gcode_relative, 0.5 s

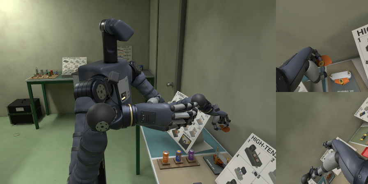R 423 -315 510, 32 95 -4, 95 -32 -1, 96, tips 15 -12 123, 21 106 124, 4 106 125, -13 107 122, -28 104 102. L 625 154 203, 26 -3 -97, -75 -64 -18, 9, tips 17 -30 107, 18 -62 108, 7 -45 64, -10 -43 57, -22 -42 52. Base. Camera 489 -833 711, -32 89 -32, 94 33 0

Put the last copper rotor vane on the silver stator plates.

T1 G91 G1 X0.1 Y-0.3 Z-0.1
T2 G91 G1 X-4.7 Y-27.9 Z-82.3 A-2.2 B6.7 C5.5 S4.9
